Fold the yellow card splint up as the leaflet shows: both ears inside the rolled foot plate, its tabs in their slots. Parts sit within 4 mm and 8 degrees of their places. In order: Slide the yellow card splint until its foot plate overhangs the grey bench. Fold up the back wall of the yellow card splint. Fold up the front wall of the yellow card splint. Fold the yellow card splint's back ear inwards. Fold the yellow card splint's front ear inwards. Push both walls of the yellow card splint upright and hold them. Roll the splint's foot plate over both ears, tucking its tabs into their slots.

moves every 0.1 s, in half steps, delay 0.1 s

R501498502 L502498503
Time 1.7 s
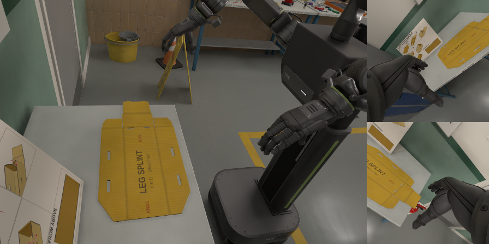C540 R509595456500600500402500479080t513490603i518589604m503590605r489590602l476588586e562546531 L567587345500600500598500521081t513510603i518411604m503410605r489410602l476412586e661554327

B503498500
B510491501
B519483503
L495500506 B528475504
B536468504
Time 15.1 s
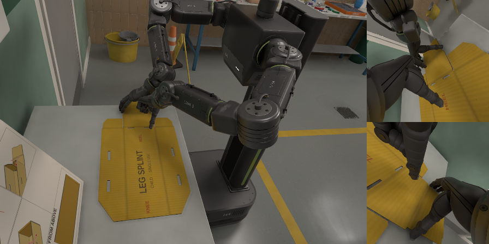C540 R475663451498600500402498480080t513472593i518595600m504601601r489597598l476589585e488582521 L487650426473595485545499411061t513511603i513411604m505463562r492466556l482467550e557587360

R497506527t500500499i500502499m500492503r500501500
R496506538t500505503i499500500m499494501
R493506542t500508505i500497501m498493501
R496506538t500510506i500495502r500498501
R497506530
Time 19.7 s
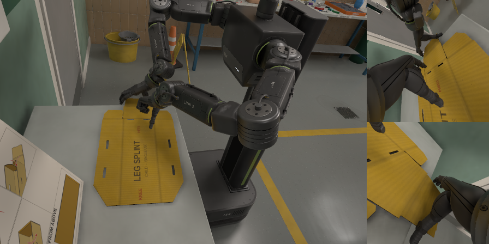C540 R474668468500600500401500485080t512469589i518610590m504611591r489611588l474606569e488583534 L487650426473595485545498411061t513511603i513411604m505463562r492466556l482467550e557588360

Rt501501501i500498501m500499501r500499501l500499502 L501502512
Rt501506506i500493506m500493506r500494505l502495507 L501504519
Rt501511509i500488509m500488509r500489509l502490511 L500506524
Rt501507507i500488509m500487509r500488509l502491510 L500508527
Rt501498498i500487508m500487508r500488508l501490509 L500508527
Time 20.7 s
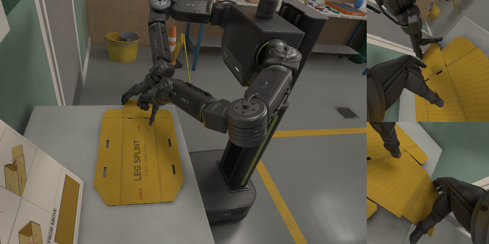C540 R474668468499600500401499485080t512473593i517601597m504601598r489598597l477593582e488583535 L486653434473595484545498411061t513511603i513411604m505463562r492466556l482467550e551590364

R491500531500498500500t499503502i500494503m500497502r501500500 L500508527
R487500547i500493503m500498501r501498501 L500506527
R485500561t498501500i500492504r501496502 L501508529
R484498569500498500500 L502508526
R483498575500496500500e520512589 L502508526
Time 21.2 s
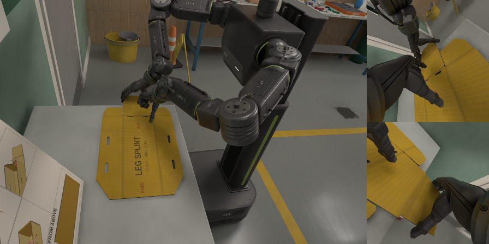C540 R472668476499600500401499484080t512478596i518601597m504599599r490599597l477592583e489582545 L486655440473595484545498411061t513511603i513411604m505463562r492466556l482467550e547593366

R479498577500496500500e529524600 L500508527
R479500580500496500500t499500500r500496501 L500508527
R479500577e533512582 L501508529
R481500569500498500500e534514574 L502508526
R485498558500498500500t500501500i499495502r500499501 L502508523
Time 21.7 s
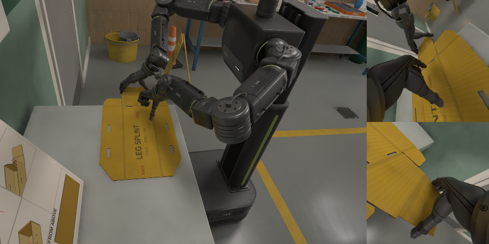C540 R467668493499600500402499482080t512477596i518600598m504598600r490598598l477592583e496585564 L486657446473595484545498411061t513511603i513411604m505463562r492466556l482467550e543596370

R489498545 L502514516
R492498530500498500500 L501522509
R497500517m500499500r500496501 L501526502
L502522499
L502518499
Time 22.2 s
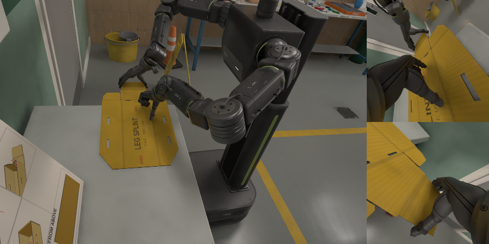C540 R465668501499600500402499480080t513479597i518601597m504599600r490598597l477592583e499586571 L486661449473595484545498411061t513511603i513411604m505463562r492466556l482467550e542599372

R502498499t497498499m500498501r500497501 L502514499
L502512499
hold
hold
Rt499500500i500497502r501499501 L499512498
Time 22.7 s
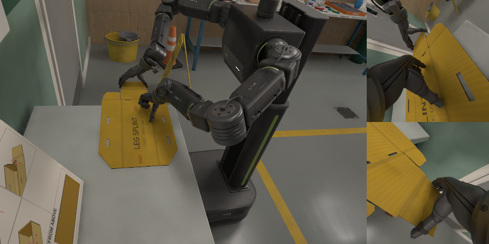C540 R465668501499600500402499481080t512477595i517600598m503598600r489598597l477592583e499586570 L486662449472595485545500411062t511511603i511410603m505463562r492466556l482467550e543600372

Rt500500501i500499500m500499500r500499500 L500516497t502499501i502501501
Rt500499500i500501500m500501500r500501500 Li503501501
R500498500t500499499i500501499m500502499r500501499l500501499 L500516497t503499501
R500484500t498498498i500502498m500503498r500502498l500502498 L499516498t504499501i504502501
R498468497t499497498i500502498m500503498r500503498l500503497
R490448483t500495495i500506495m500507494r500508494l500508493 Lt505498501i505502501
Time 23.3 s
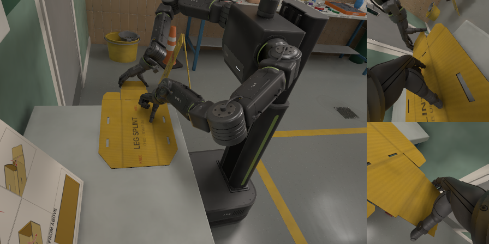C540 R465666501499600500402499480080t511474594i517603596m503601598r489600596l477592583e500585571 L486662449472595486545500411062t511512603i511411604m505463562r492466556l482467550e543600372

R480440470t501494495i500508494m500509493r500509493l498511490
R482454471t502496496i500506495m500508494r501509493l497513487e487474482 Lt505497501
R488474484t501498498e492480486 Li505500501
Rl499504495 Lt505496502i505500501
Rm500501499 Lt506496502i506501501
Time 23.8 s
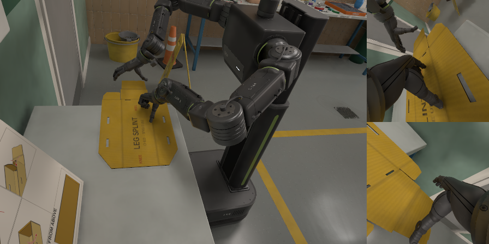C540 R462657497499600500402499480080t513469589i517610590m503610591r490611588l474605570e498580568 L486662449472595486545500411063t511512602i512411604m505463562r492466556l482467550e543600372

R500500500 Lt506496502i506501501
Lt506496502
hold
R499502498
Li506502501
Lt506496501
Lt506495502
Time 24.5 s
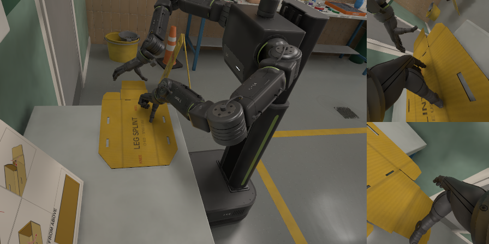C540 R462658496499600500402499480080t513469589i517610590m503611591r490611588l474605570e498580568 L486662449472595486545500411062t512511603i512410603m505463562r492466556l482467550e543600372

Li506503502
hold
Lt506495502
Rt500501500i500499501m500499501
Rt500504504i498495505m500487505r500492504l500500501 Li506504502
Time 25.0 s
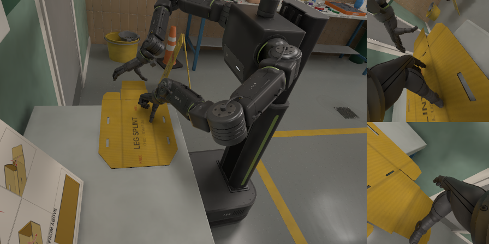C540 R462658496499600500402499480080t513469589i517610590m503610591r490611588l474605570e498580568 L485662449472595486545500411062t512511603i513410603m505463562r492466556l482467550e543600372

Rt502511509i497487510m500450502r499462510l501483514
Rt500517512i496482512m501433482r501431491l505449515
Rt502516511i497483510m502443468r502435470l507432492
Rm502472471r500459462l506446468 Lt507494502
Rt501506503i499495502m501492486r500487475l503475467
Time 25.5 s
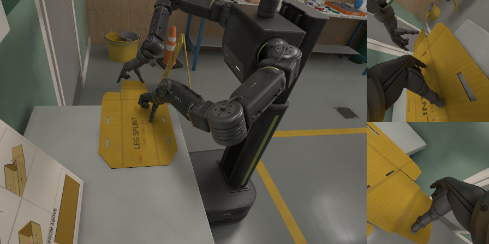C540 R462658496499600500402499480065t514487603i513591603m505539568r490537568l481537570e498580568 L485662449472595486545500411062t513511603i513410604m505463562r492466556l482467550e543600372

Rt499502501m500498495r501497488 Li506504502
Rt498501500m500499497l500500494
R491502487502498496500t499509501i500496501l501500496
R473502463505492486500t499513496i500492497 Lt506493502i505505502
R458502439506488478500t500513494i500488491r500500499
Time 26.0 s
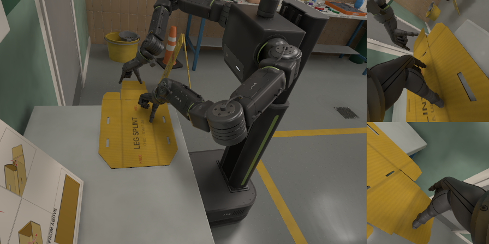C540 R460658494502600501402502479052t512495603i513582606m505537563r491534556l482533551e496579565 L485662449471595485545500411062t513511603i513410604m505463562r492466556l482467550e543600372

R449502426508484474500i500491489
R448502422508484474500i500491488
R448502422508484474500i500496494
R449502423508484474500t497494490i500496496
R449502423508484474500t498500488i500497499
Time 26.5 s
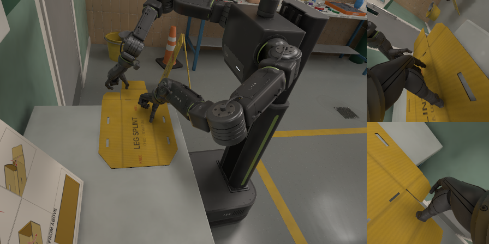C540 R450659478522597509408523469034t514506599i513568592m505537563r491534555l482533550e489579545 L485662449472595485545500411062t513511603i513410603m505463562r492466556l482467550e543600372

R449502423507484475500t499507491 Lt506492503i505506503
R449504423507486475500t500505495
R462514438505488479500t500503497
R477528462503492488500t500502499
R492538486
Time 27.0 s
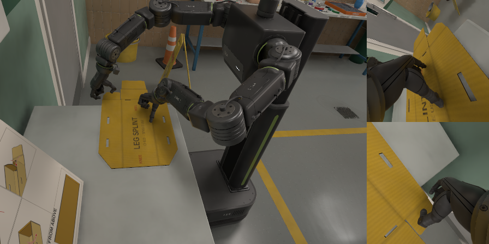C540 R441660463537591517417540461027t513511591i513566592m505537563r491534555l482533550e489587522 L485662449472595485545500411062t513511603i513411604m505463562r492466556l482467550e543600372

R498540501
R506530505 Li505506503
R516518505e499498508
R525506507
R528500507
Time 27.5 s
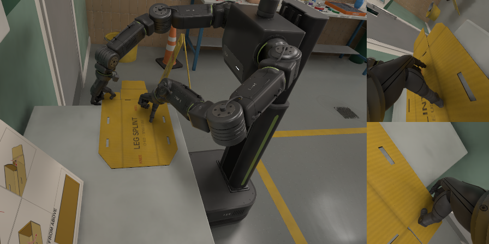C540 R443666463536592517417540461026t513513591i513566592m505537563r491534555l482533550e489589521 L485662449472595485545500411062t513511603i513410603m505463562r492466556l482467550e543600372

R526492508498498501500
R518480507498492504500 Li505507503
R513466508496486508500 Lt506492503
R511452509494482512500m500499499 Li505508503
R517444510491478514500i501497499
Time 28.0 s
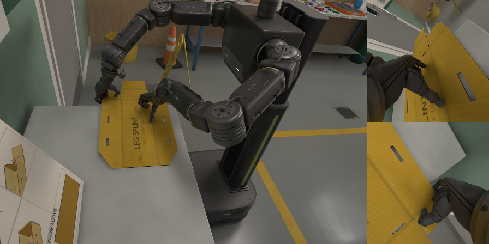C540 R446661465531593518418536455027t513513591i513569592m505537563r491534555l482533550e488584528 L485662449472595486545500411061t513510603i513410604m505463562r492466556l482467550e543600372

R525442511489476515500
R537446513489474515500i501494498e504458559
R546454516487474517500i501492498m500500501e506456560
R555462517486474515500i502489498e510466565 L500524500494498495500i506509503
R563474518485474513500i502486498
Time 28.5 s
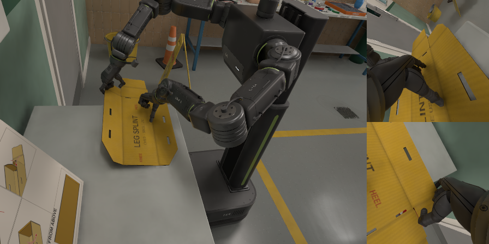C540 R452651468516598514424521438030t513513591i512575592m505536562r491534555l482533550e489575542 L486661449471595487545502411061t514510603i513411604m505463562r492466556l482467550e544600371

R567486518487472512500i503483497 L502522499t504493502
R569498516487472512500i503480496 Lt504492502
R568506515485472511500i504478495m500502501
R564516513485474511500i504475493 Li502506502
R557526510488476507500i505473492m501504504 Lt503490503
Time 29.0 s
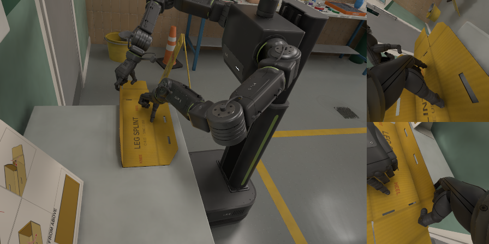C540 R465649471503600505435506424027t513513591i512572593m505534559r491534555l482533550e492575555 L486662449472595486545501411062t514512603i515412604m505463562r492466556l482467550e543600372

R547534510489478505500i504478491m501504505
R534526510491482504500m500501502
R525522507i501493497e506514515 Li501506502
R515516504i500498500e502506506 Lt503491503
R508512501i500500502m500500499
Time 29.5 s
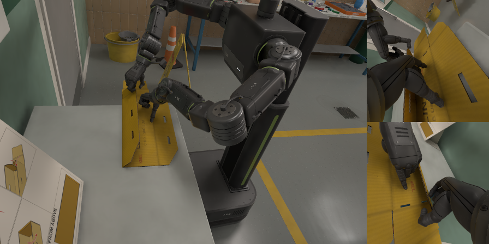C540 R472654472500600500444499417020t513513591i516554585m505537563r491534555l482533550e494580560 L486662449472595486545500411061t513511603i514412604m505463562r492466556l482467550e543600372

R506508501500498500500i499502503
Ri499504504 Li501506501
Ri499507505
Ri498509506 Li501505501
R497502500502502499500i498510506 Li501504501
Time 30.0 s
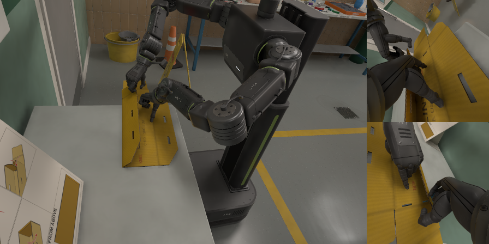C540 R472654472499600499444499417022t513513591i514559588m505537562r491534555l482533550e494580561 L486662449472595486545500411061t513511603i513412604m505463562r492466556l482467550e543600372

R491492501503504498500i498509505 Li501504501
R474480499506512495500i499507503 Li501503501
R454470491513520491500
R435470486518528487500 Li500502500
R426478480520532483500i500499500
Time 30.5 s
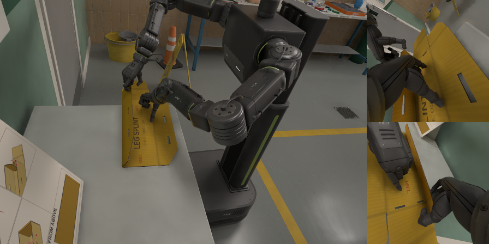C540 R466649472504600505436506423028t513513591i512570593m505537562r491534555l482533550e492575556 L486662449472595486545500411061t513511603i513411604m505463562r492466556l482467550e543600372

R434478481515524487500i500497500e485474442 L496508495i500501500
R455464486506512495500i501496499 L496490495t504491502
R497462490495498506500 L488480494498502497500
R552476489483488517500 L472476493500510493500i500500499
R593492489477480522500i500499499 L458480493503518490500t499501500
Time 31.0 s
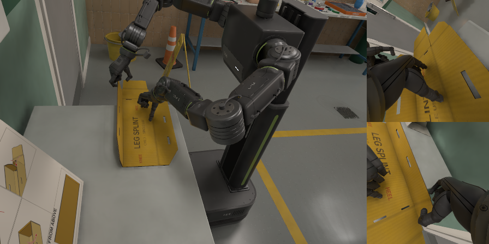C540 R460643468507600507431509429026t513513591i513566592m505537562r491534555l482533550e491571551 L484660448474596485543498410050t516502605i513415605m505463562r492466556l482467550e541597372

R615504488472478523500i500499499 L449486491505522489500t497507499
R619512490473478520500 L443494490506524488500t497508498
R617524494476482518500 L441502486505524486500
R614534503482488513500e514568532 L451510491506520491500t499503499e472502530
R611544510487492509500e515572524 L473518497
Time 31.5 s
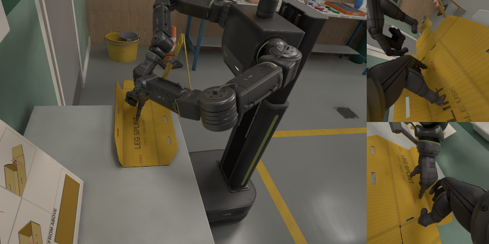C540 R484647466491599489442486420026t513513591i513565591m505537562r491534555l482533550e495583562 L472659446481598493527498404058t513510603i513415605m505463562r492466556l482467550e535592377

R611550516490494507500e516572518 L492524499
R612554517492494506500e516574515 L501526502
R592556514489496505500 L503522500
R557558510484498509500 Li500496499
R522556506483500510500 Li501495498
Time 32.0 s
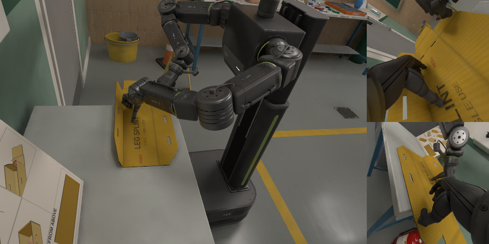C540 R505658469486597480446476420026t513513591i513565591m505537562r491534555l482533550e499599565 L471662446481598495525500403060t512511603i511414604m505463562r492466556l482467550e534594378

R504548505481500511500 L500518500
R501540504487498509500 Li502496499
R501532502492498506500 Li502495499
R493522500 Li503495498
R483512497 Lt502499501
